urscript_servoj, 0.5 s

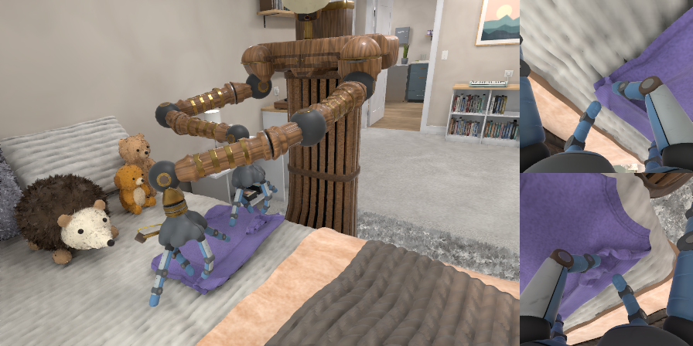R joints 32 81 -101 122 77 -74 -3, 513 27 65, -1 20 -98, -7 98 20, 34, tips 0 -27 179, 145 0 159, 0 27 179, -146 0 157. L joints 7 83 -96 45 81 -89 135, 873 86 60, -1 20 -98, 9 -98 -20, 34, tips 0 27 178, 146 0 158, 0 -27 179, -146 0 158. Torso joints 258. Base. Camera 1304 660 618, -74 -56 -37, -59 81 -7
servoj([0.5595, 1.4216, -1.7568, 2.1247, 1.3453, -1.2923, -0.0521]) # right
rq_move(210) # right
set_thumb([0.000, -0.027, 0.179]) # right
set_index([0.145, 0.000, 0.159]) # right
set_middle([0.000, 0.027, 0.179]) # right
set_ring([-0.146, 0.000, 0.157]) # right
servoj([0.1176, 1.4559, -1.6726, 0.7851, 1.4060, -1.5508, 2.3484]) # left
rq_move(211) # left
set_thumb([0.000, 0.027, 0.178]) # left
set_index([0.146, 0.000, 0.158]) # left
set_middle([0.000, -0.027, 0.179]) # left
set_ring([-0.146, 0.000, 0.158]) # left
set_torso([0.258])
set_base([0.000, 0.000, 0.0000])

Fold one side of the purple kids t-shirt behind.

servoj([0.5935, 1.5524, -1.6870, 2.1226, 1.4930, -1.4374, -0.0975]) # right
set_index([0.146, 0.000, 0.157]) # right
set_middle([0.000, 0.027, 0.178]) # right
set_ring([-0.147, 0.000, 0.157]) # right
servoj([0.3614, 1.5043, -1.5996, 1.1678, 1.4880, -1.5522, 2.4476]) # left
set_ring([-0.146, 0.000, 0.157]) # left
set_torso([0.259])
